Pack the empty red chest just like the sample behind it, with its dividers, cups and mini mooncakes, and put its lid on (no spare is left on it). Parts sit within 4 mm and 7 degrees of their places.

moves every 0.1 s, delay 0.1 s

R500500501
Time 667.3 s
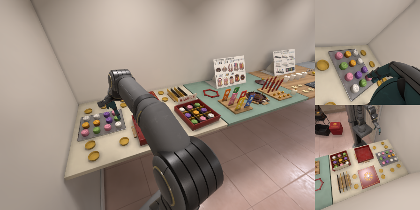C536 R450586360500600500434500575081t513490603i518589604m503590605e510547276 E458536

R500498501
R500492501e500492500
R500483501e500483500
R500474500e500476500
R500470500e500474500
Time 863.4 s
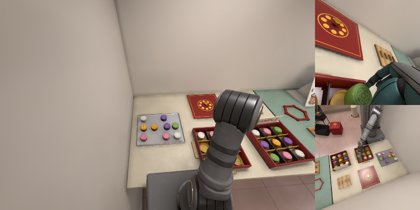C547 R605658350500600500559500581024t513514605i513563605m505538553e546554299 E495548

R500509500
R501518500500501500500i500493499
R501525500
R501527500t501509499i501492499m500500499
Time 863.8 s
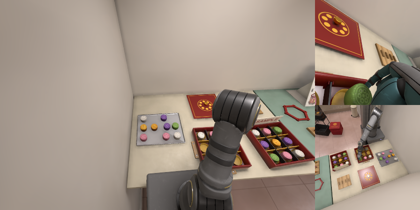C547 R605662350500600500560500580024t513514604i513563605m505538555e546557304 E495548

R500524500i501492499
R500520501t501508499
R500512501
hold
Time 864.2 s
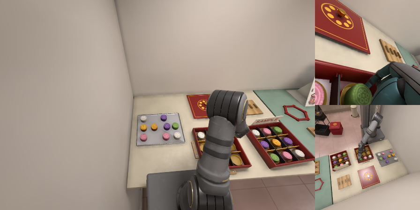C547 R605670350500600500560500580024t513514604i513563605m505538554e546563310 E495548

hold
Rt500507499i501493499
hold
Rt500506499
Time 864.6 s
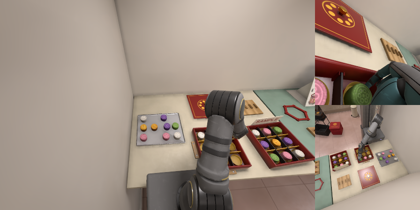C547 R605671350500600500560500580024t513514604i513563605m505538554e546563310 E495548

Rt500503500i500496500
Rt500501500i499500500
R500499500t500499500i500501500
Rt500499500i500502500
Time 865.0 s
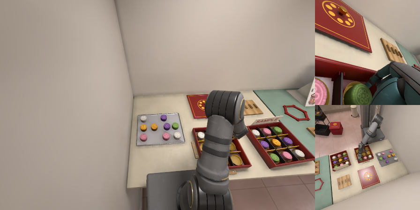C547 R605671350500600500560500580025t513513604i513564606m505538554e546563310 E495548

R500492500t500498500i500502500
R500479500t500497500i500502500e499485484
R491468502500497500500t500496500i500504500m500499503e497476472
R476464504500492500500t500498500m500499506e493471464
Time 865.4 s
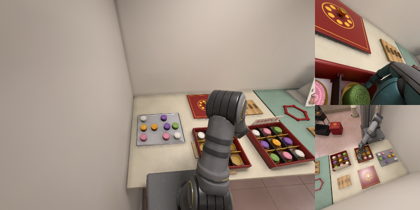C547 R605668350500600500560500580028t513511605i512566606m505538554e546561308 E495548

R459468507500486500500t500499500m500499506e489473462
R446476509499481500500m500500505e487478466
R438485511499479500500
R436491511499478500500m500500502
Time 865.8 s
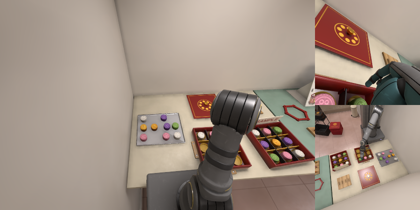C547 R593657352500600500549500587032t513509605i512569606m505536560e542552296 E495548

R435495511500478501500
R435497511500478501500
R434499511500478501500
R434500511500477501500
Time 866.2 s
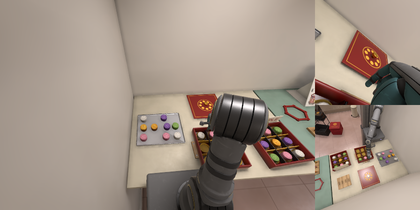C547 R571654356500600500525500597032t513509604i512570606m505536562e538548289 E495548

R435502511500477501500
R435503511500477500500
R435505511500478500500
R435506511500478500500
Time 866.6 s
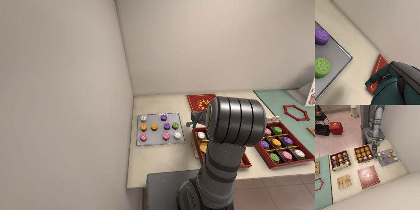C547 R549655360500600500498500600032t513509604i512570606m505536562e535548287 E495548

R436509511500479501500
R437513510500479501500
R445517509500481501500
R457521507500485500500e480514522
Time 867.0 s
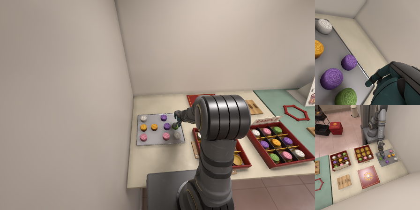C547 R524659364501600500470500595032t513509604i512570606m505536562e529550293 E495548

R473519505500490500500e483513518
R487512503
hold
hold
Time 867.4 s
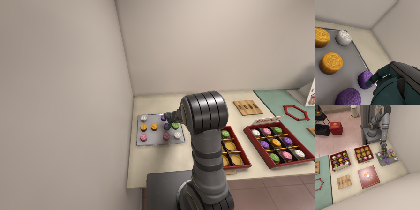C547 R515664366501600500459501591032t513509604i512570606m505536562e525554298 E495548

hold
hold
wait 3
R501509500500500501500t500497500i500503500
R502517501
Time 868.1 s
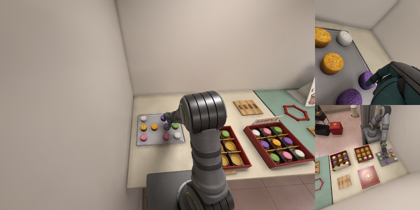C547 R515665366500600500459500591032t513508605i512570606m505536562e524554298 E495548

R502521501
R501518501
R500511500
hold
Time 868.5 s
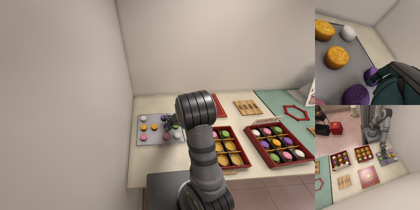C547 R515671366500600500459500591036t513506604i512572606m505536562e522558303 E495548

hold
R501500500
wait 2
Rt500505500i500496500
Ri500491500
Rt500505500i500491500
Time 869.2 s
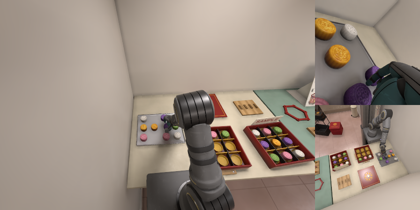C547 R515672366500600500459500591033t513508605i512570606m505536562e521558303 E495548

Rt500504500i500496500
Rt500504500i500498500
Rt500499500i500497500
Rt500509499i501487498m500500499
Rt501519496i503478494m500500497
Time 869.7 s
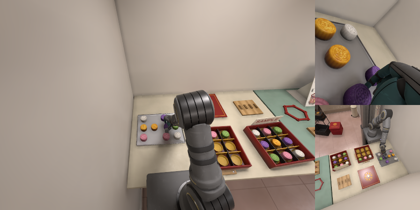C547 R515672366500600500459500591026t513511605i512564606m505536562e521558303 E495548

R501493500t502522496i503479494
R502480499t501519497i502482496m500500497
R509467494500498500500t501515498i501486497m500500497
R520459487500496500500t501511499i501489498
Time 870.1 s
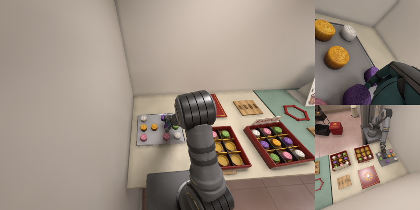C547 R515669366500600500459500591023t513513604i513560605m505536559e523557301 E495548

R532460479500494500500t500508499i501492498m500500497
R541467472500493500500t500506499i501494499
R546475468499492500500t500505499i500496499m500501498
R549482466499491500500t500504500i500497500m500501500
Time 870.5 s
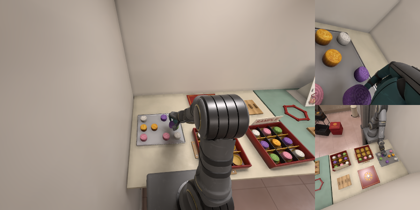C547 R526655359500600501453499588024t513512604i513561605m505536555e533547286 E495548

R551488465499491500500t500503500m500500502
R552492464499490500500t500504500
R553496463499490500500m500500502
R553500463499490500500
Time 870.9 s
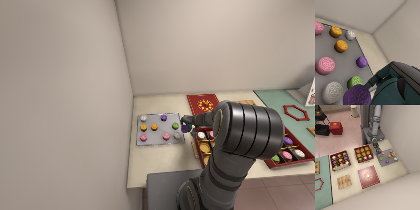C547 R543651347500600501444499583025t513511605i512562606m505537557e539545280 E495548

R552505464499491500500t500503500m500500502
R551509465499491500500t500502500i501497500
R545514469499492500500m500500502
R535519476500493500500
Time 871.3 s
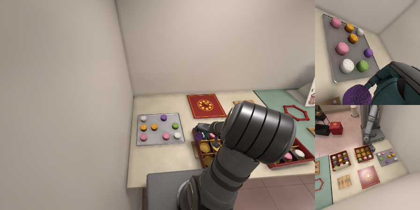C547 R558652336500600500436500577026t513511605i512562606m505537559e542546281 E495548

R522519485i500497499
R511512493m500500501
R504505498
Rt501506499i501495499
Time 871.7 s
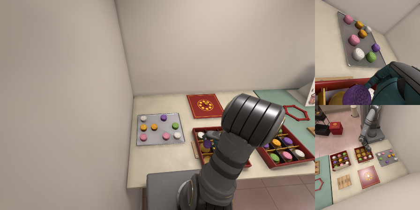C547 R567658329499600501431499573026t513511605i513562606m505537560e546549289 E495548

Rt501511499i501491499m500500498
Rt501512498i501490498m500500497
hold
Rt500508499i501491498m500500497
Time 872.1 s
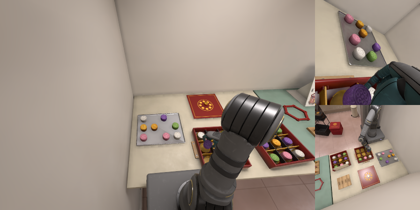C547 R568658329500600500431499573024t513512604i513562606m505537559e546549290 E495548

R500504501t500506500i501493499
R500513502499499500500t500505500i501494499m500500498
R500521502e503512523
R499526502i500495499
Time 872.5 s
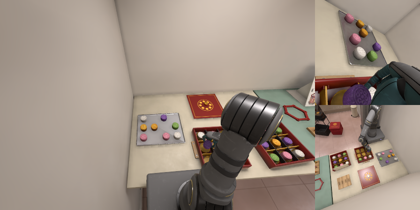C547 R568659329500600500431500573025t513512605i513561605m505537556e546550291 E495548

R500526501t500505499m500500501
R500523500
R500516500t501507499i501494499
Rt501509499i501493499
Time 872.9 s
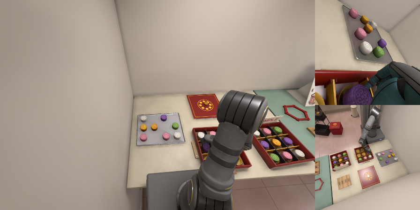C547 R567669329500600499431500572025t513511604i512561605m505537556e549556301 E495548

R500503500i501492499m500500499
Rt500509499m500501498
Rt500508500
Rt500507500i501493499
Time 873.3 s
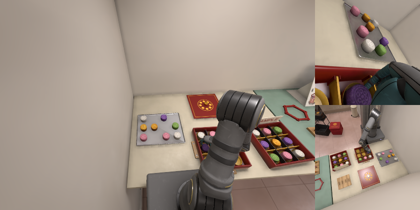C547 R567670329500600500431500572025t513512604i513561605m505537555e549557301 E495548

Rt500505500i500495500
R500499501t500502500i500498500
Rt500500499i500501500
Rt500499500
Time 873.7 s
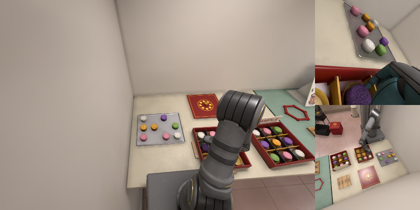C547 R567670329500600500431500572026t513512605i512562606m505538554e549557301 E495548

R500497500t500498500i500502500
R500485500t500497500i500502500
R498472501t500495500i500506500m500499502
R485464508500497500500t500497500i500506500m500499504
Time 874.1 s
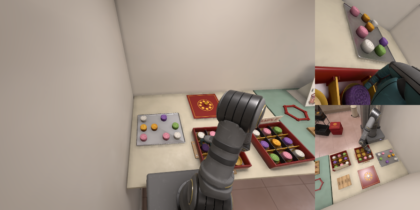C547 R567669329500600500431500572029t513509605i512564606m505538554e549556300 E495548

R469464515500494500500t499500500m500499506
R454472523500491500500t500502500m500500505
R445480526500490500500m500500504
R441488529500489500500
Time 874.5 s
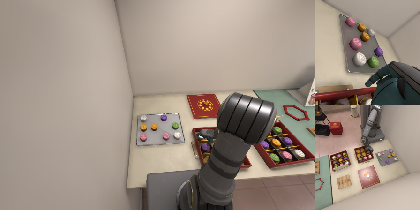C547 R557657335500600500426500567033t513508605i512570606m505537560e541548287 E495548

R439493529500488500500
R439496529500488500500
R439498529500488501500
R439500529500488501500
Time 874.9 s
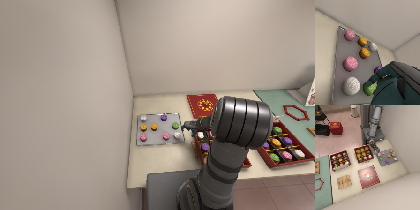C547 R536654344501600499417501556032t513508605i512570606m505537562e536548288 E495548

R439502529501488501500
R439505529501489500500
R440508529501489500500
R441512529501489500500
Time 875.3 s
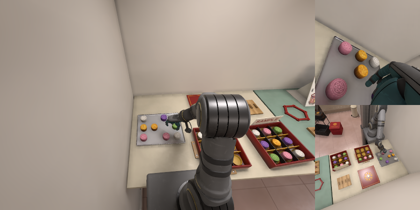C547 R518655353501600499411501546032t513509605i512570606m505537562e531550293 E495548

R444516527500489501500
R454520522500491501500
R467522516501494501500
R482517509501497501500
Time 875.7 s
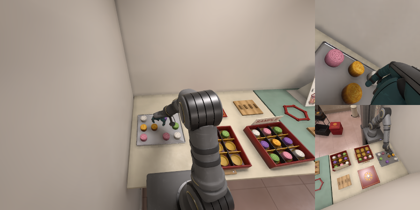C547 R499660362501600499406501534032t513509605i512570606m505537562e524557302 E495548

hold
hold
hold
hold
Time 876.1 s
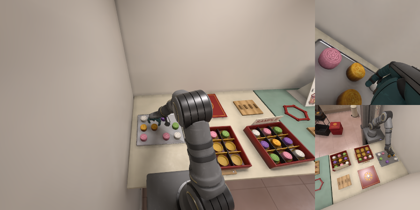C547 R494664365500600500405500531032t513509605i512570606m505537562e522560306 E495548

R501509501t500497500i500503500
R502518501
R502522501t500498500
R501519500
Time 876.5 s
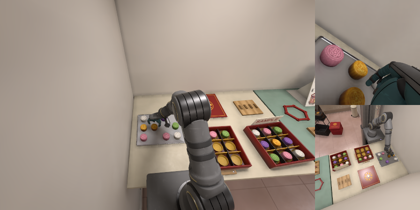C547 R494668365500600500405500532036t513506605i512572606m505537562e521562307 E495548

R501512500
hold
R501501500
hold
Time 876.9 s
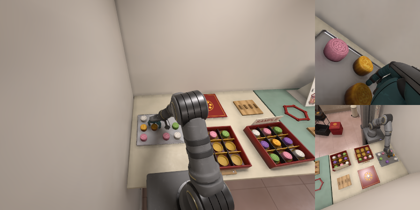C547 R494672365500600500405500531036t513506605i512573606m505537562e521564310 E495548

hold
Rt500505500i500497500
Ri500492500
Rt500505500i500491500
Rt500504500i500497500
Rt500504500i500496500
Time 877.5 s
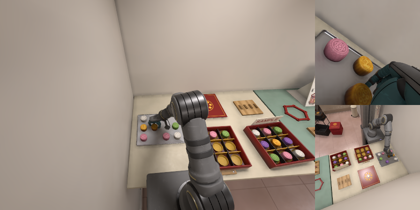C547 R494672365500600500405500531028t513511605i512565606m505537562e521564310 E495548

hold
Rt500507499i501489498
Rt501515497i502481495m500500497
R502492500t501518496i503479494
R505478499500501500500t501515497i502484496
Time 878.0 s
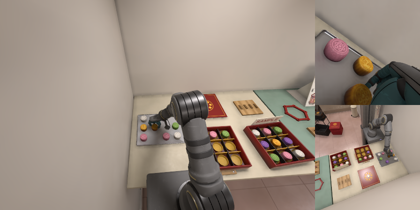C547 R494672365500600500405500531024t513513604i512562605m506537560e521564310 E495548

R515465495500503500500t501512498i502488498m500500497
R531460488500505500500t500510499i501490498
R547464482500507500500t500509499i501491499m500500497
R557471479500508500500t500507499i501492499m500500497
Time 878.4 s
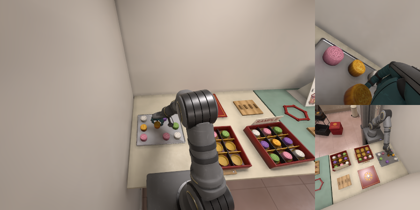C547 R501661362500600501406500535023t513513604i513561605m506537557e524558304 E495548

R562478478499509500500t501506499i501493499
R564483477499509500500t500505500i500494499m500500498
R565487476499510500500t500504500i500496499m500501499
R566491476499510500500
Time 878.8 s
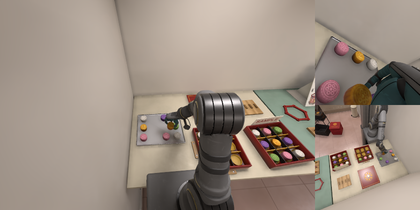C547 R521653355500600501411500545025t513512604i512562605m506537554e531551294 E495548

R566493476499510500500t501506499
R566495476499510500500t501508499i501494499
R566497476500510500500t500510499i501492499
R567499476500510500500t500511499i501490499m500500499
